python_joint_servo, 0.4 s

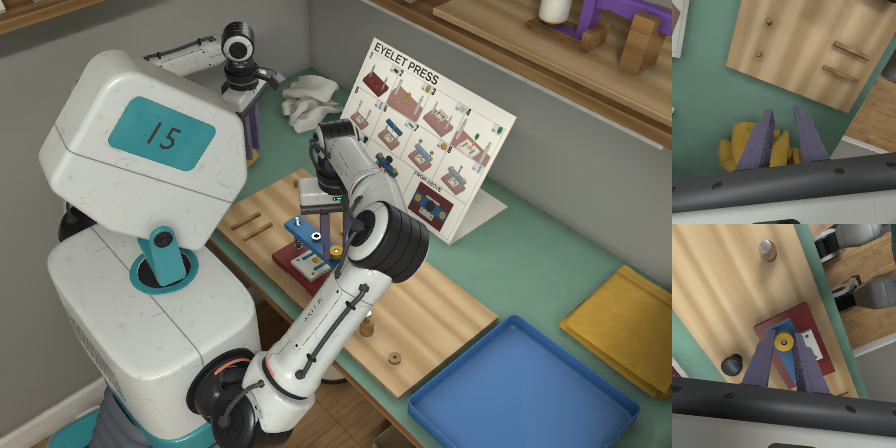R joints 140 10 -118 93 -40 76 8, 397 -13 118, 0 1 -100, -83 56 1, 25. L joints 120 58 -98 92 107 -107 -25, 454 342 126, 0 0 -100, -87 -50 0, 28. Torso joints 228. Base. Camera -177 -689 1031, 47 55 -69, 76 -65 -1
right.servo_j([2.435, 0.168, -2.060, 1.621, -0.703, 1.334, 0.145])
right.gripper.move(0.025)
left.servo_j([2.100, 1.004, -1.715, 1.598, 1.866, -1.864, -0.434])
left.gripper.move(0.028)
torso.move(0.228)
base.move(0.000, 0.000, 0.000)

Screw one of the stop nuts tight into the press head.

right.servo_j([2.552, 0.098, -2.206, 1.624, -0.547, 1.250, 0.909])
right.gripper.move(0.000)
left.servo_j([2.100, 1.003, -1.715, 1.597, 1.866, -1.865, -0.434])
